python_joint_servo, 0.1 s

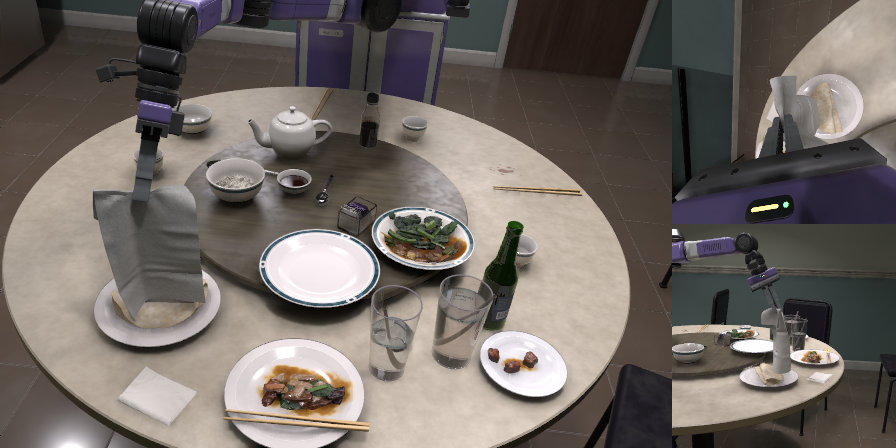R joints 44 102 -91 42 -86 70 70, 1059 -310 246, 46 -10 -88, -85 -34 -40, 7. Torso joints 314. Camera 1874 44 822, -81 -4 -59, -10 99 6
arm.servo_j([0.771, 1.772, -1.596, 0.726, -1.507, 1.223, 1.224])
arm.gripper.move(0.007)
torso.move(0.314)

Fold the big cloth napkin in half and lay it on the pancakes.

arm.servo_j([0.770, 1.772, -1.595, 0.721, -1.506, 1.224, 1.219])
arm.gripper.move(0.005)
